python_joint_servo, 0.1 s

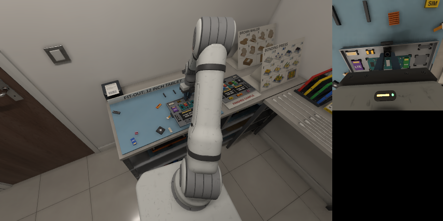R joints 21 38 103 0 39 -29, 560 -195 45, 0 1 -100, 13 -99 -1, 19. Torso joints 492. Base. Head -17 52. Camera -4 128 697, 59 -18 -78, -29 -96 0
arm.servo_j([0.374, 0.663, 1.805, 0.008, 0.676, -0.506])
arm.gripper.move(0.019)
torso.move(0.492)
base.move(0.000, 0.000, 0.000)
head.move(-0.299, 0.899)

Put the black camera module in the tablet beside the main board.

arm.servo_j([0.374, 0.671, 1.804, 0.008, 0.668, -0.506])
arm.gripper.move(0.013)
